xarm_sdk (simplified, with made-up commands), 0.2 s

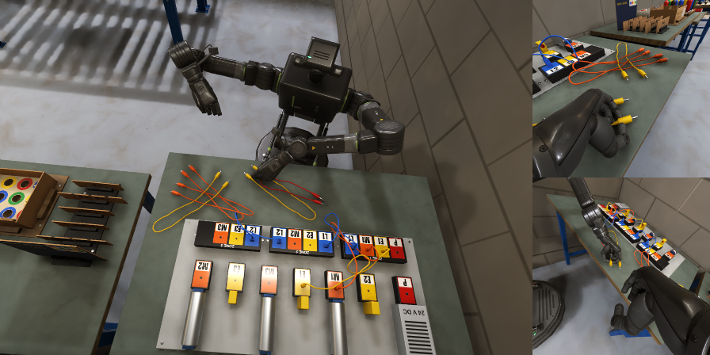R 422 -321 984, -19 18 -97, 71 71 -1, 12, tips 17 28 106, 17 66 108, 7 44 74, -10 40 66, -21 39 59. L 530 -112 818, -16 -48 -86, -95 31 0, 1, tips 18 -34 106, 18 -57 108, 7 -44 72, -10 -40 64, -21 -39 58. Base. Camera 1040 27 1742, -47 -9 -88, -32 94 8
right.set_servo_cartesian([421.9, -320.6, 984.5, -179.7, -15.2, 135.1])
right.set_gripper_position(107)
right.move_thumb(17.4, 27.8, 106.5)
right.move_index(17.3, 66.0, 108.0)
right.move_middle(6.6, 43.7, 74.2)
right.move_ring(-9.6, 40.1, 65.8)
right.move_little(-20.9, 38.7, 59.2)
left.set_servo_cartesian([529.8, -111.9, 817.7, -179.8, -30.4, -108.3])
left.set_gripper_position(8)
left.move_thumb(17.6, -34.3, 105.7)
left.move_index(18.5, -56.7, 107.5)
left.move_middle(6.6, -43.7, 71.8)
left.move_ring(-10.0, -39.9, 64.5)
left.move_little(-21.3, -39.1, 57.6)
base.move(0.0, 0.0, 0.0)

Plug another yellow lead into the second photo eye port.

right.set_servo_cartesian([421.9, -320.4, 984.6, -179.7, -15.2, 135.1])
right.set_gripper_position(108)
right.move_thumb(17.5, 27.5, 106.5)
right.move_index(17.2, 65.9, 107.9)
right.move_middle(6.4, 43.8, 73.8)
right.move_ring(-9.7, 40.5, 65.2)
right.move_little(-20.6, 38.7, 59.2)
left.set_servo_cartesian([529.8, -110.9, 826.5, -179.9, -30.6, -108.2])
left.set_gripper_position(0)
left.move_thumb(20.5, -57.9, 91.0)
left.move_index(23.4, -34.9, 91.6)
left.move_middle(6.6, -43.7, 68.8)
left.move_ring(-10.0, -39.9, 61.5)
left.move_little(-20.2, -39.0, 55.7)
base.move(0.1, 0.3, 0.0)
